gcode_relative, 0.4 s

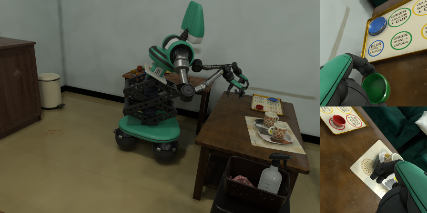R 550 -299 630, 0 0 -100, 99 -10 0, 71, tips 15 3 124, 24 89 125, 7 89 125, -10 41 66, -22 39 59. L 809 160 556, 0 2 -100, -100 -1 0, 51, tips 15 -14 124, 23 -80 126, 6 -81 125, -10 -42 58, -22 -41 53. Base. Camera -147 -1898 1183, 10 92 -38, 99 -8 8

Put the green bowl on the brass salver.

T1 G91 G1 X0.0 Y0.0 Z0.0 A0.0 B0.0 C0.0 S70.4
T2 G91 G1 X0.0 Y0.0 Z0.0 A0.0 B0.0 C0.0 S36.5
M100 (base) 56.2 -12.9 -1.9
